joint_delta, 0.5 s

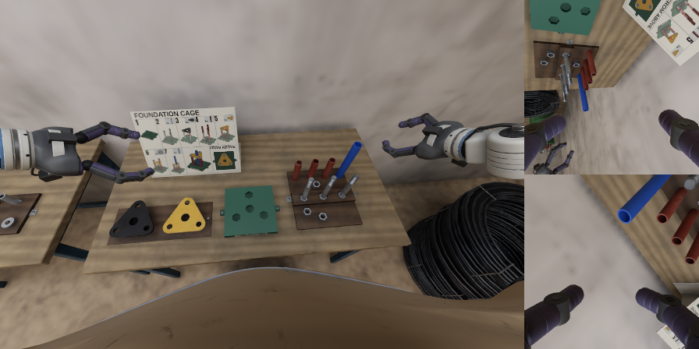R joints 24 92 -38 134 -29 -33 -28, 421 -393 395, 77 9 -63, -52 66 -54, 44, tips 0 -32 146, 0 28 147. L joints 43 75 -28 136 -59 3 -14, 366 229 453, 43 -63 -65, 89 40 21, 80, tips 0 49 146, 0 -47 147. Torso joints 730. Base. Head -5 57. Camera 83 -7 774, 54 -5 -84, -9 -100 0

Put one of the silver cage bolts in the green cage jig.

R431396450503660364895495t500504500i500500500 L369605483444609508926501t500500499i500500500 B500500500 E500499
